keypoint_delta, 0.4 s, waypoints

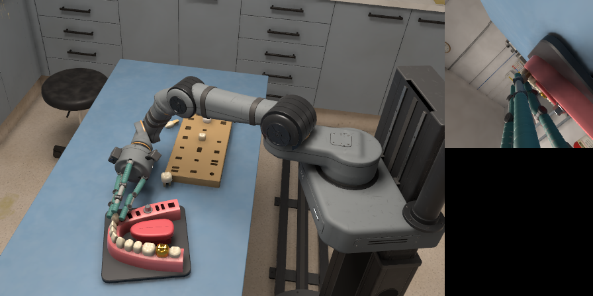R -224 931 838, -16 12 -98, 1 99 12, 22. Base. Camera 1869, 3 64 77, 100 -5 0

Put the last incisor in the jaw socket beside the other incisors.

R499500498500527500501517506
